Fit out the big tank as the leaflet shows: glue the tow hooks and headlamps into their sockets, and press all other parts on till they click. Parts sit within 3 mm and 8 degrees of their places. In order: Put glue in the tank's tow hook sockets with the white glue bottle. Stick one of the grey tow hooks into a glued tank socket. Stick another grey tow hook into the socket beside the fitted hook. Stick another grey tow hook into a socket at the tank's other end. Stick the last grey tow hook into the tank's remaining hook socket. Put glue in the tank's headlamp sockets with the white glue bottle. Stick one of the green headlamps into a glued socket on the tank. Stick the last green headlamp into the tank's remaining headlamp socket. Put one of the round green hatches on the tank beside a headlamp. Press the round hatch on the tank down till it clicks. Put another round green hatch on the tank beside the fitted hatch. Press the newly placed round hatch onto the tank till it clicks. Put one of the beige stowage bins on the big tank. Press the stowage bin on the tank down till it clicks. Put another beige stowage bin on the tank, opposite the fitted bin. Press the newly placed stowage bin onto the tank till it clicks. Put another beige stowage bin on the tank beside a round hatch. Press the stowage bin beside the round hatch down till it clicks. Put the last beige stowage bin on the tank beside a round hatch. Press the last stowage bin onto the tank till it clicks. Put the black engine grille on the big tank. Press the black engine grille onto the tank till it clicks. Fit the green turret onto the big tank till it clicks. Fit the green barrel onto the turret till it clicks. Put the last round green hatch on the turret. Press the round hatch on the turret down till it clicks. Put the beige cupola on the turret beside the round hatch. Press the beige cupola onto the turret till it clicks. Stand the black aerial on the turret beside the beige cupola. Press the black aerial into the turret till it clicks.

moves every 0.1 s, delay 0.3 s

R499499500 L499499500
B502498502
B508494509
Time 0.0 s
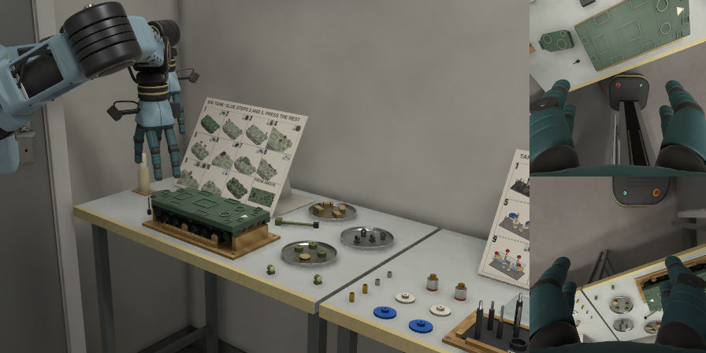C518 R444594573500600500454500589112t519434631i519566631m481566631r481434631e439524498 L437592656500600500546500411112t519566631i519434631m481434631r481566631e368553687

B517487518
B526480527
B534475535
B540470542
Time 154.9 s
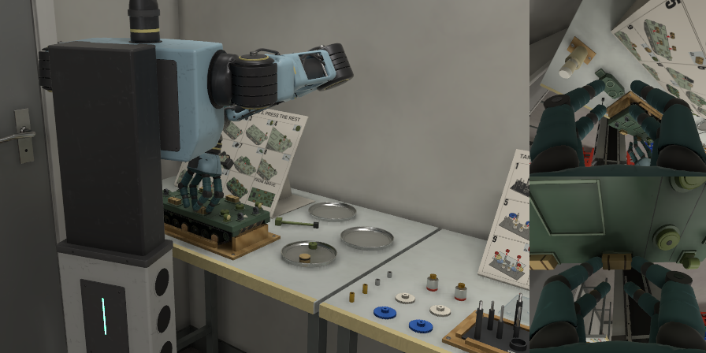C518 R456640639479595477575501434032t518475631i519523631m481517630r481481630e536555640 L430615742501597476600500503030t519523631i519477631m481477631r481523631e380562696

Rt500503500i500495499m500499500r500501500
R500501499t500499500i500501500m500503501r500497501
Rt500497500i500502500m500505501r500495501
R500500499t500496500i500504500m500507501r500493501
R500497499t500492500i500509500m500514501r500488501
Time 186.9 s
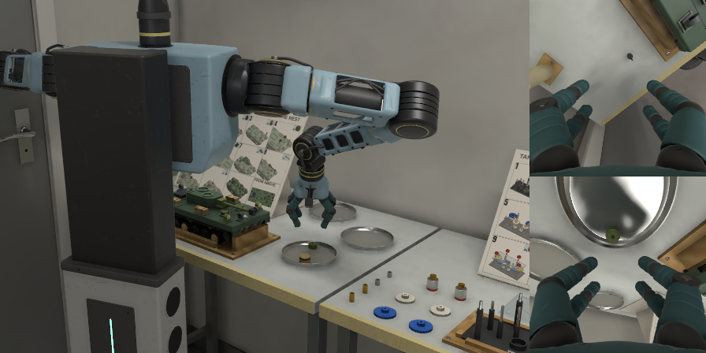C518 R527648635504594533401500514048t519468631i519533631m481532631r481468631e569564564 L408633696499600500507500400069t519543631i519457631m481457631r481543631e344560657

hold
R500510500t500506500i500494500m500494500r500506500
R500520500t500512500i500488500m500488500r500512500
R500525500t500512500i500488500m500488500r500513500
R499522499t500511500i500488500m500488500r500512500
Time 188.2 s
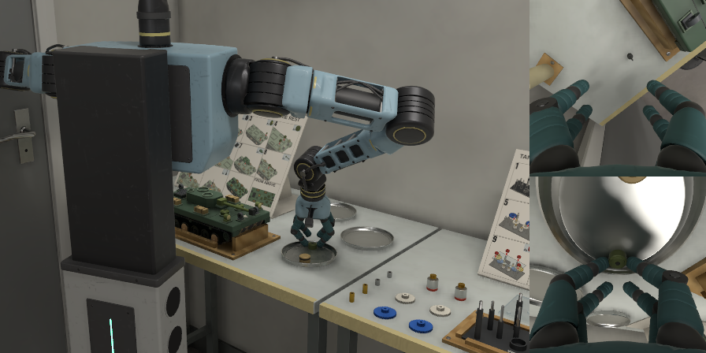C518 R528659634505595531401500516018t519483630i519518630m481514630r481487630e569568567 L407633696499600500507500400069t519543631i519457631m481457631r481543631e344560657

R498487500i500493498m500497499r500503499
R493472502500499500500t500505499m500497499r500503499
R481458506500496500500
R467451511500493500500t500505498i500492497m500497499r500503499e501490517
R454453516500490500500e499493534
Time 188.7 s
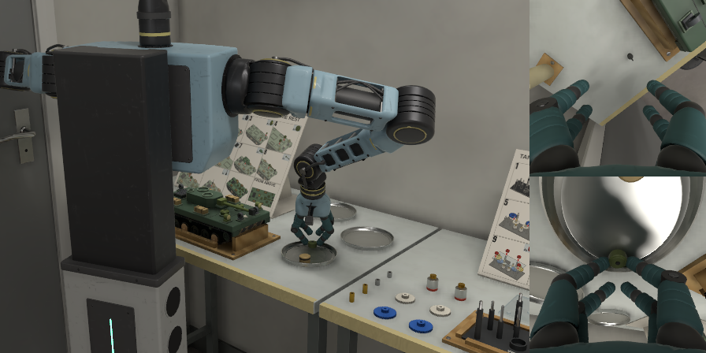C518 R528657634505595530401500516017t519483631i519517631m481511629r481489629e569567567 L408633696499600500507500400069t519543631i519457631m481457631r481543631e344560657

R445459519500488500500
R440467521500486500500t500505499
R437472522500486500500
R435477522500485500500e474502568
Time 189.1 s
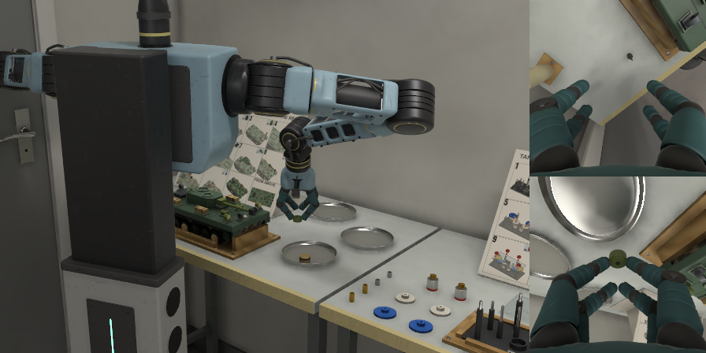C518 R516641638502595531400500508017t519484630i519517631m481508628r481492628e569564571 L407633696499600500507500400069t519543631i519457631m481457631r481543631e344560657

R433482522500485500500e469501567
R432486522500485500500e462502564
R433490522500485501500i500493498m500501500r500499500e457504557
R436495521501486501500e456504549
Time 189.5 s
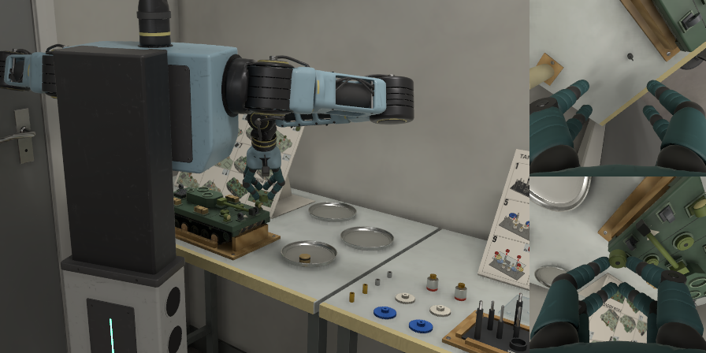C518 R494631646498595530400501490017t519484631i519517631m481508628r481492628e564565592 L408633696499600500507500400069t519543631i519457631m481457631r481543631e344560657

R442500519501487501500t500504499m500501501e457505540
R455506515501490501500i500493498e465507528
R470509510501493501500e475507517
R486508505501496501500
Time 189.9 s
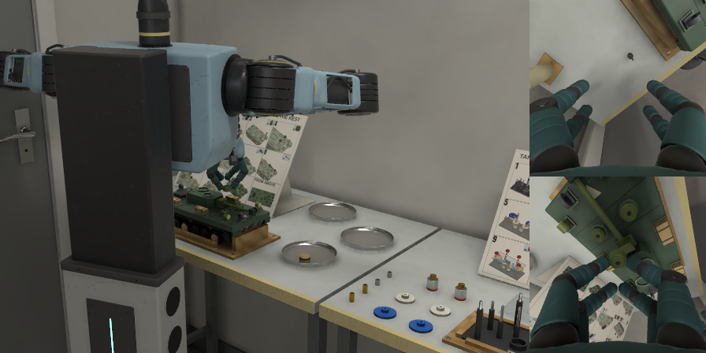C518 R471628654493595529404501473017t519484631i519517631m481509628r481492628e549566614 L407633696499600500507500400069t519543631i519457631m481457631r481543631e344560657

R495505501i500494498r500499501
Rm500501500
Rr500498501
Rt500503499i500495499
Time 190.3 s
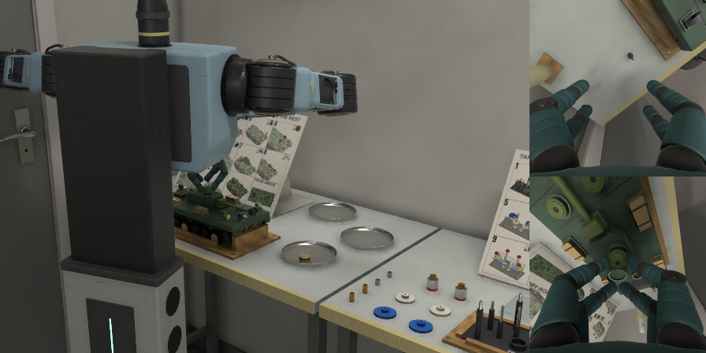C518 R460631658490595529406501465017t519484631i519517631m481509629r481491628e539568622 L407633696499600500507500400069t519543631i519457631m481457631r481543631e344560657

Rm500502501
R501500499
R501501500500500499500m500501500
R501502500
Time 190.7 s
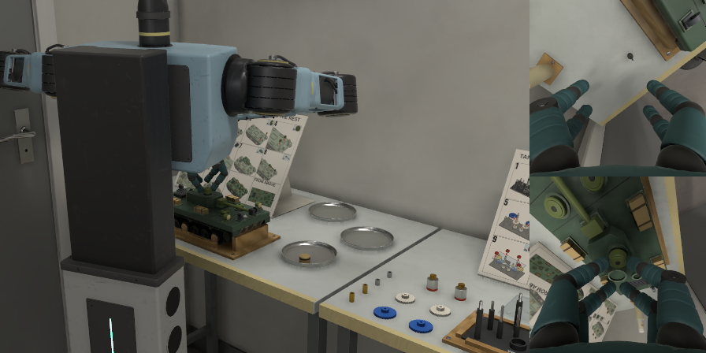C518 R460631658489595529406500465018t519484631i519517631m481510629r481490629e539568622 L407633696499600500507500400069t519543631i519457631m481457631r481543631e344560657

R500503500
R500503500
R500503500i500494498m500499500
Rt500504499i500493498r500501500
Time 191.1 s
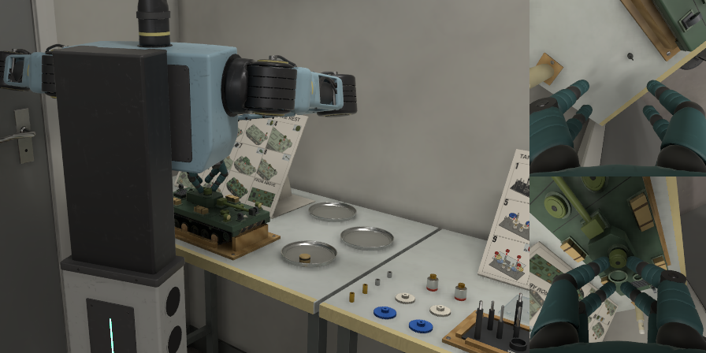C518 R460632658490595529406501465018t519484631i519518631m481511629r481490629e538568622 L407633696499600500507500400069t519543631i519457631m481457631r481543631e344560657

R500502499
hold
Ri500494498
Rt500503499i500495498m500501500r500499500
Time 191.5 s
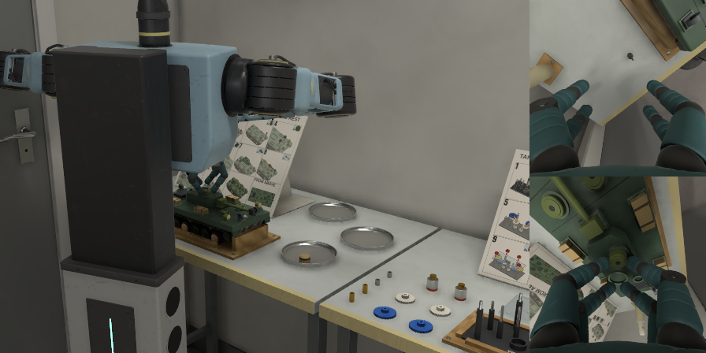C518 R460633658490595529406501465017t519484631i519517631m481510629r481490629e538569622 L407633696499600500507500400069t519543631i519457631m481457631r481543631e344560657

Rt500502499i500496499m500502501r500498501
Ri500497499m500503501r500497501
Rt500501499i500498499m500502500
Rt500501500i500499500m500499500r500501500
Rt500499500i500501500m500499499r500501499
Rt500497500i500503500m500502500r500498499
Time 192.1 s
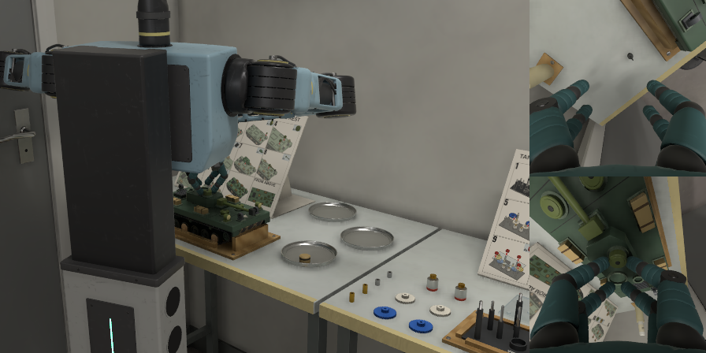C518 R460633658490595529406501465018t519483631i519517631m481512630r481488630e538569622 L407633696499600500507500400069t519543631i519457631m481457631r481543631e344560657

R501499499t500495500i500505500m500505500r500495500
R501495499t500492500i500508500m500511501r500488501
R501491499t500495500i500505500m500510501r500489501
R503488499m500508501
R506488500r500495501
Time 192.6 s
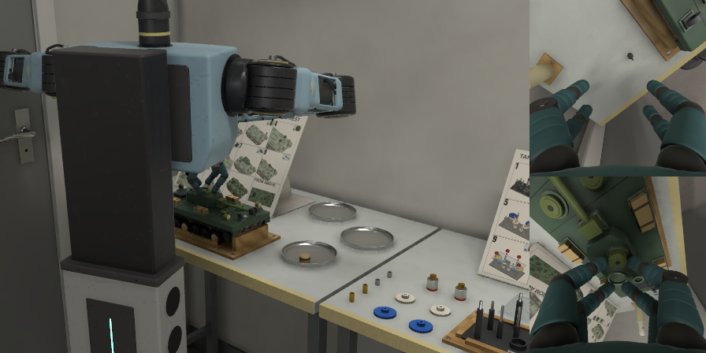C518 R460633658490595529406501465023t519480631i519520631m481514630r481487629e538569622 L407633696499600500507500400069t519543631i519457631m481457631r481543631e344560657

R512491502
R517496503500500501500m500502500
R515500503
R510504501
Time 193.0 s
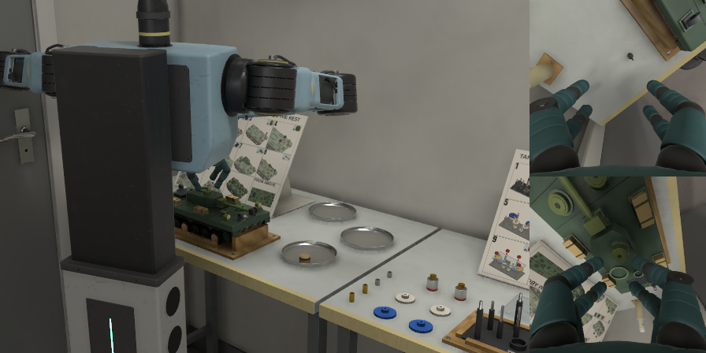C518 R461630659490595529406501465033t519475631i519525631m481523631r481477630e539567622 L407633696499600500507500400069t519543631i519457631m481457631r481543631e344560657

R504507500
R502509499
R501510499
R502511499
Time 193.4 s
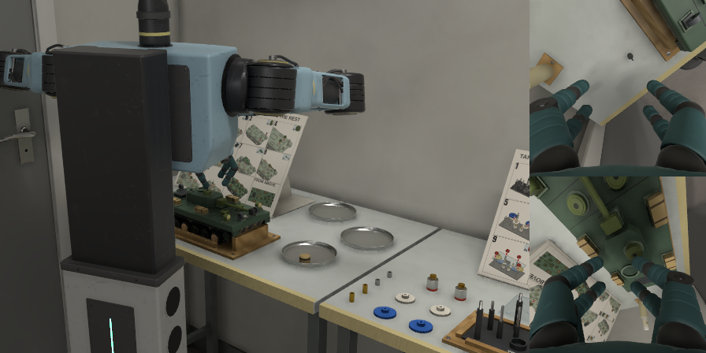C518 R465629660489595529406500465033t519475631i519525631m481525631r481475631e543567619 L407633696499600500507500400069t519543631i519457631m481457631r481543631e344560657

hold
R503508500500500499500i500502502
R502501500i500502503
R502493499i500502503
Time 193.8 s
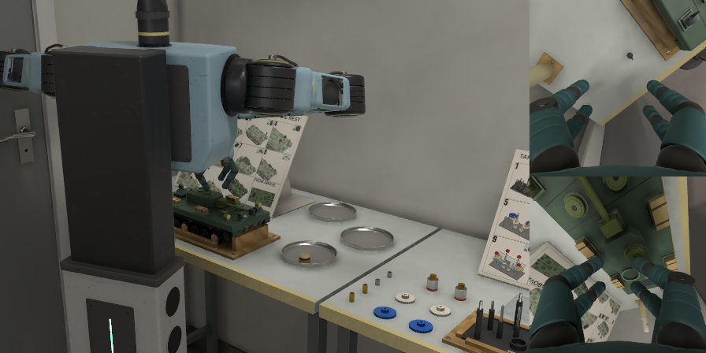C518 R465631660489595529406499465032t519475631i519524629m481525631r481475631e543568619 L407633695499600500507500400069t519543631i519457631m481457631r481543631e344560657

R501492499i500502503
hold
R500497498i500499500
Ri500499499
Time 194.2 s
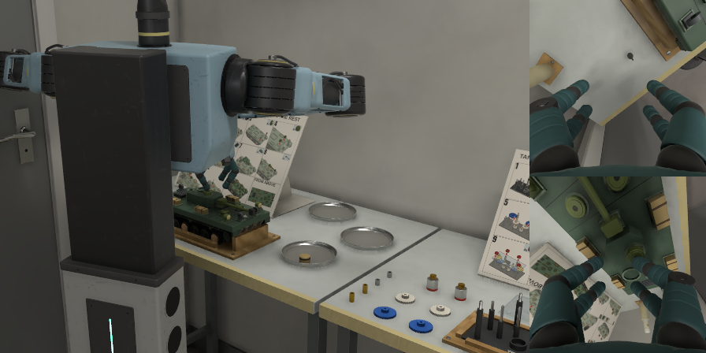C518 R466631660489595527406499465033t519475631i519525631m481525631r481475631e543568619 L407633696499600500507500400069t519543631i519457631m481457631r481543631e344560658

hold
hold
hold
R510498490500489500500t500491500i500509500m500509500r500491500
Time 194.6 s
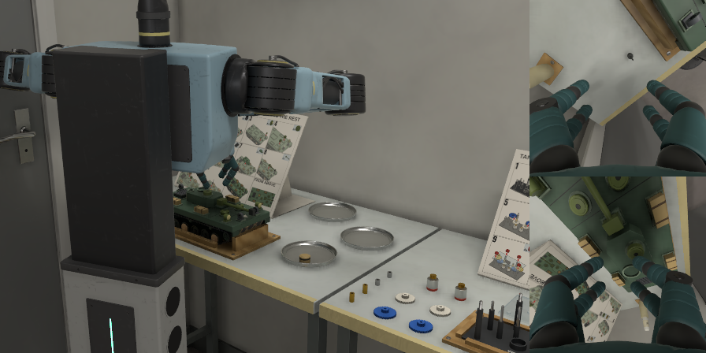C518 R466629660489595529406500465034t519475631i519525632m481525631r481475631e543567619 L407633696499600500507500400069t519543631i519457631m481457631r481543631e344560657

R520496479500476500500e527490478
R531497469500463500500r500492500e540486464
R537500463500456500500e543484455
R541503460500451500500
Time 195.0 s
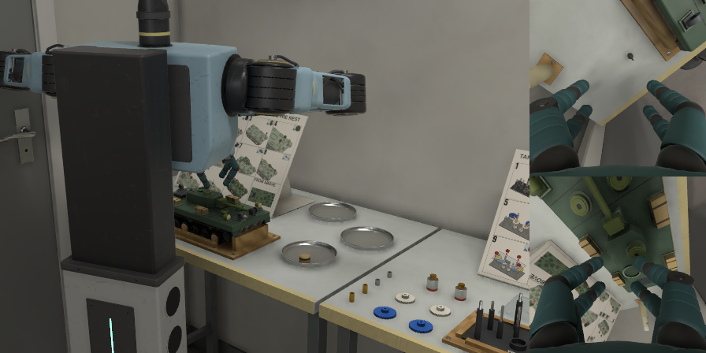C518 R466629659489595528407500462037t519473631i519526631m481527631r481474631e544567618 L407633696499600500507500400069t519543631i519457631m481457631r481543631e344560657

R541505459500450500500
R540507459499450500500
R540508459499450500500
R540509460499449500500
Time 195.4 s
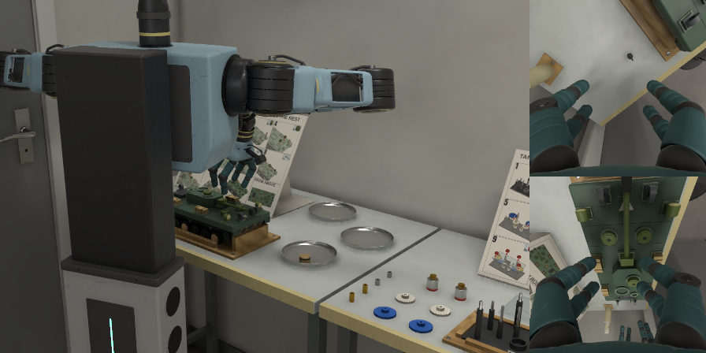C518 R478629648477595520436501423051t519466631i519533631m481534631r481466631e558562604 L407633696499600500507500400069t519543631i519457631m481457631r481543631e344560657

R540510460499449500500
R539512459499450500500
R539514459499450500500
R539516459499450500500
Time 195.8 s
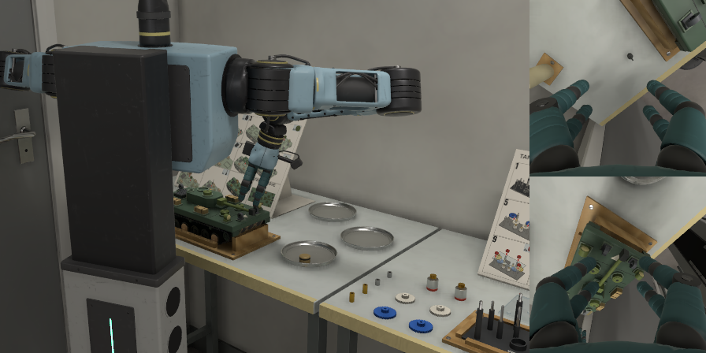C518 R492631634469595503492501400051t519466631i519534631m481534631r481466631e567560586 L407633696499600500507500400069t519543631i519457631m481457631r481543631e344560657

R538519459499450499500e503500477
R537524461499453499500e502500481
R533528464499457499500e501502486
R525529473499467499500e500505494
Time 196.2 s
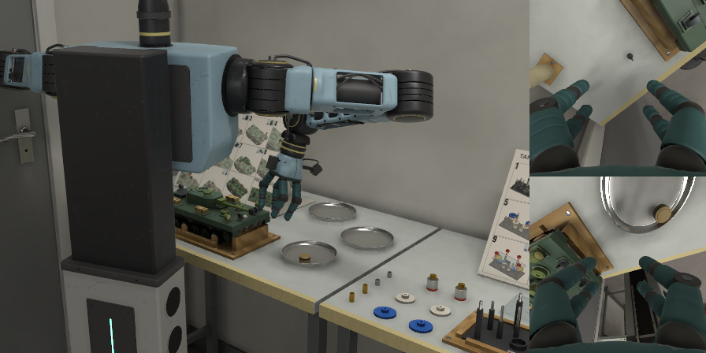C518 R506636619473595485550501414051t519466631i519534631m481534631r481466631e570560573 L407633696499600500507500400069t519543631i519457631m481457631r481543631e344560657

R516527482500478499500e499506501
R508518491500489499500
R503509496
hold
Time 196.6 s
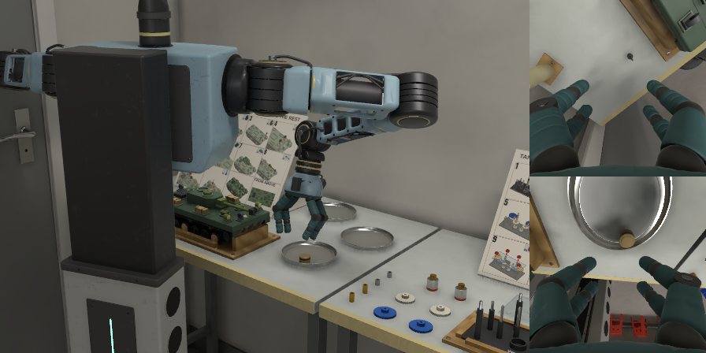C518 R518645607484595473587501450051t519466631i519534631m481534631r481466631e570560567 L407633696499600500507500400069t519543631i519457631m481457631r481543631e344560657

hold
hold
R500510500t500505500i500495500m500495500r500505500
R500519500
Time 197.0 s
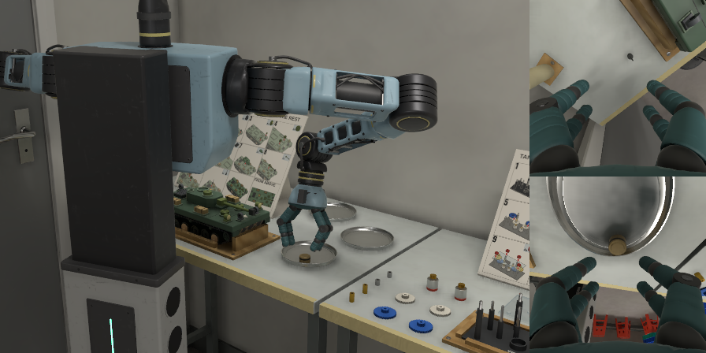C518 R520650605487595472591500459051t519466631i519534631m481534631r481466631e570562568 L407633696499600500507500400069t519543631i519457631m481457631r481543631e344560657

R500523499t500505500i500495500r500505500
R500518499t500505500i500495500m500495500r500505500
R500511499t500504500i500495500m500495500r500505500
Rt500503500
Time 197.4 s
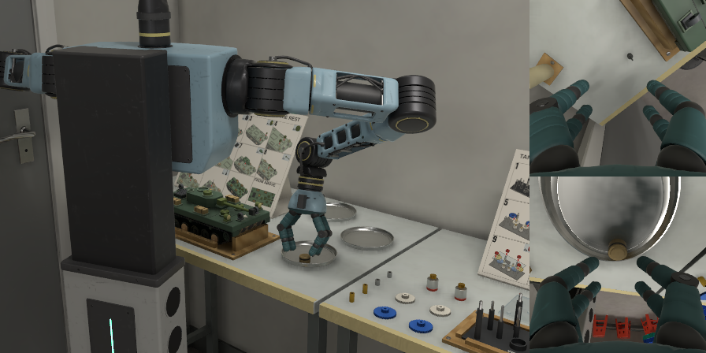C518 R520654605487595472591500459043t519470631i519530631m481530631r481470631e570563570 L407633696499600500507500400069t519543631i519457631m481457631r481543631e344560657

Rt500503499i500495499m500496499r500505499
Rt500506499i500491498m500492499r500509498
Rt500500501i500501500m500499500r500501500
Rt500503501i500497501m500497501r500504501 Lt500494500i500506500m500506500r500493500
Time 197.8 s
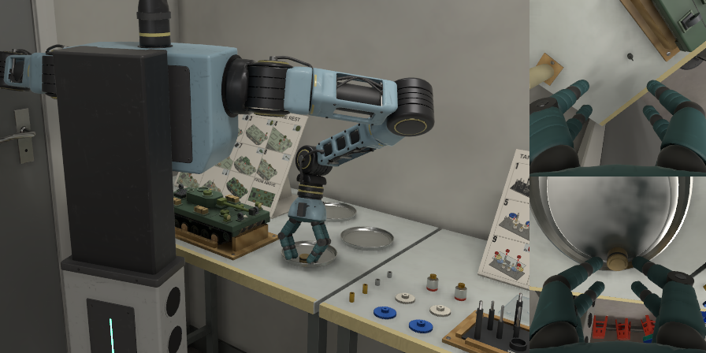C518 R520658605487595472591500459034t519475631i519525631m481526631r481474631e569564572 L407633696499600500507500400069t519543631i519457631m481457631r481543631e344560657

R500501499t500504501i500497501m500497501r500503501 L501500498500498501500t500488500i500512500m500512500r500487500
R500502499t500505500 L501500497500497502500t500488500i500512500m500512500
Rt500502499i500498499r500503499 L502502496500495503500i500508500m500508500r500493500
Rt500504498i500493498m500494498r500506498 L502503496500495503500t500496499i500506499m500506499r500494499
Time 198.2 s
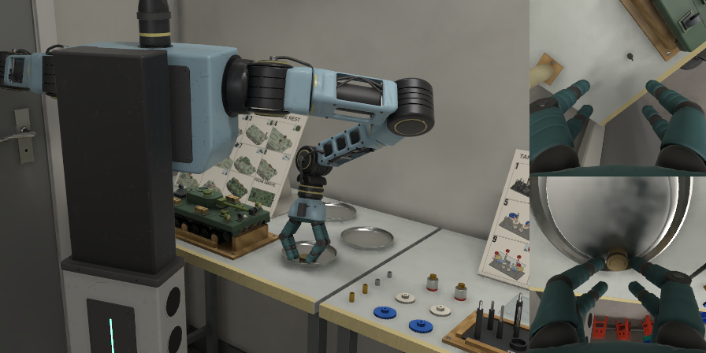C518 R520658605487595472591500459027t519478631i519521631m481522631r481479631e569564572 L407633696499600500507500400064t519540631i519460631m481460631r481540631e344560657

R500501499t500505498i500492497m500493497r500508497 L503505496499494504500t500496500i500504500m500504500r500496500
Rt500506499i500491498 L503506496499493504500t500497500i500504500m500504500r500496500
L503507495499492504500t500494499i500508499m500508499r500492499
Ri500492498m500498500 L503507494499492504500t500498500i500502500m500502500r500498500
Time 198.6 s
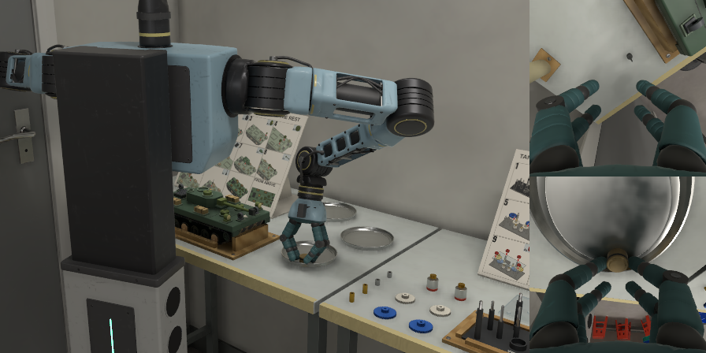C518 R520659605487595472591500459022t519481631i519519631m481517630r481484630e569565572 L408633695495600500512500401043t519529631i519470631m481470631r481530631e345560659

Rr500501500 L503507494499492504500t500501500i500499500m500499500r500501500
R499498500 L503508495499492505500r500503501
R497486501 L504509495499492505500
R493472505500501500500 L504509494499492505500
